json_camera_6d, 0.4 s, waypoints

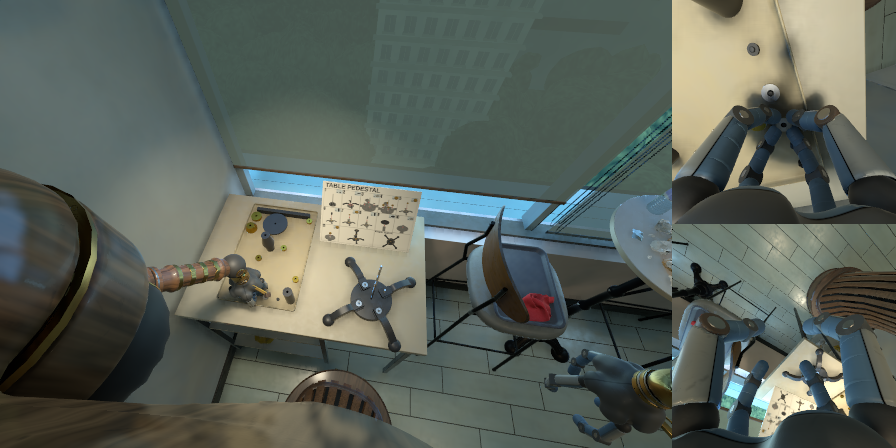R 559 394 660, 0 55 84, -95 -26 17, 80, tips 0 -50 179, 50 0 179, 0 50 179, -50 0 179. L -348 296 1204, 0 54 84, 28 81 -52, 18, tips 0 18 179, 19 0 178, 0 -19 179, -18 0 179. Base. Camera 2052, 0 -55 -84
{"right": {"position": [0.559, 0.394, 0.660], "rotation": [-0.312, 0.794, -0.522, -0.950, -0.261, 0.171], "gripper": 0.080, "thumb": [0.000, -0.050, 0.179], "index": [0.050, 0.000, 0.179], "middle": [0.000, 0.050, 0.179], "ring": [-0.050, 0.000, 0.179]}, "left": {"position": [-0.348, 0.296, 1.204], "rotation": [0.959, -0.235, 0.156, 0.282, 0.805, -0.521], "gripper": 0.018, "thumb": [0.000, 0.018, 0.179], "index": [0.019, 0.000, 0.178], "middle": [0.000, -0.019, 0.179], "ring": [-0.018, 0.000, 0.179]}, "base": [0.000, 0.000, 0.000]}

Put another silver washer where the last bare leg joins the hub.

{"right": {"position": [0.558, 0.394, 0.660], "rotation": [-0.312, 0.795, -0.521, -0.950, -0.261, 0.170], "gripper": 0.079, "thumb": [0.000, -0.050, 0.179], "index": [0.050, 0.000, 0.179], "middle": [0.000, 0.050, 0.179], "ring": [-0.050, 0.000, 0.179]}, "left": {"position": [-0.333, 0.265, 1.184], "rotation": [0.981, -0.158, 0.110, 0.192, 0.820, -0.539], "gripper": 0.003, "thumb": [0.000, 0.012, 0.176], "index": [0.011, 0.000, 0.175], "middle": [0.000, -0.009, 0.174], "ring": [-0.011, 0.000, 0.174]}, "base": [0.000, 0.000, 0.000]}
